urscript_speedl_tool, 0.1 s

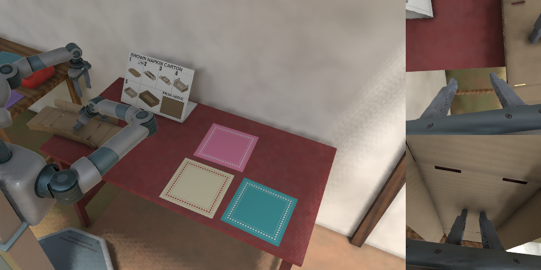R -659 1339 1412, -60 77 22, -34 0 -94, 28. L -657 1262 1623, 0 100 0, -36 0 -93, 76. Base. Camera 2158, 1 70 71, 100 -2 0

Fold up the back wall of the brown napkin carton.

speedl(in_tool([0.060, -0.001, -0.049, 0.00, 0.00, 0.00]), a=5) # right
rq_move(199) # right
speedl(in_tool([0.000, 0.000, 0.000, 0.00, 0.00, 0.00]), a=5) # left
rq_move(103) # left
set_base([0.000, 0.000, 0.00])
